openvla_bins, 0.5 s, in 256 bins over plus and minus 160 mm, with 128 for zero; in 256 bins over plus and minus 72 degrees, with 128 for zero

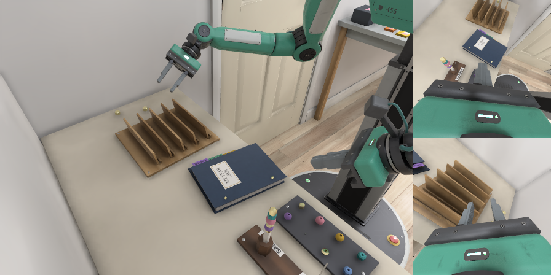R -132 -176 904, -56 81 -15, -80 -58 -17, 40. L 217 48 530, -56 18 81, 63 -53 56, 0. Base. Camera 617, -2 -74 -67

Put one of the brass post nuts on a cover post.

82 109 154 112 161 126 93 128 128 128 128 128 128 1 128 128 128
